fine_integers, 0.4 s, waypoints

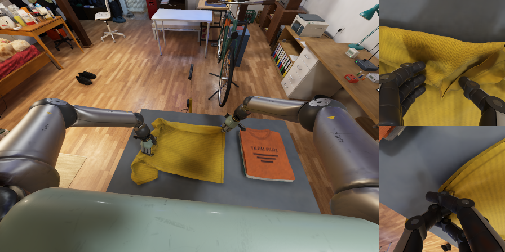R 655 -196 83, 13 23 -96, -85 52 1, 0, tips 0 8 139, 23 -15 138, 0 22 152, -23 -14 139. L 485 294 23, 1 0 -100, 96 -27 1, 55, tips 0 38 145, 23 -36 147, 0 -35 147, -23 -35 147. Base. Head 5 55. Camera 128 7 836, 57 5 -82, 9 -100 0
65502,-19603,8270,-14204,25376,2048,0,0,839,13942,2303,-1504,13829,0,2220,15174,-2303,-1396,13880,48469,29406,2331,24999,18946,105,5525,0,3755,14505,2303,-3570,14671,0,-3540,14662,-2303,-3541,14680,0,0,0,878,9582

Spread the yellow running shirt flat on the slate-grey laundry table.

65501,-19573,8277,-14206,25378,2050,0,0,2328,12608,2303,-1526,13825,0,-1403,13665,-2303,-1350,13882,48502,29430,2308,24995,18946,108,4286,0,3077,14511,2303,-2865,14677,0,-2828,14669,-2303,-2815,14686,3,0,0,878,9581
